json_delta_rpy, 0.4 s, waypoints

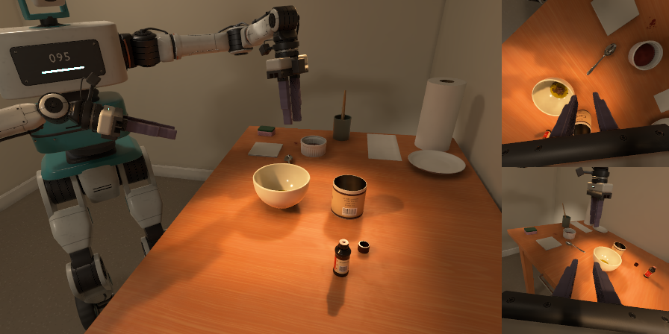R 374 200 207, 18 91 -38, 98 -14 12, 34. L 451 529 195, 19 -1 -98, -34 94 -8, 34. Camera 1158 26 508, -78 40 -47, 48 88 -5

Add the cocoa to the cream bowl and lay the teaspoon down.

{"done": true}
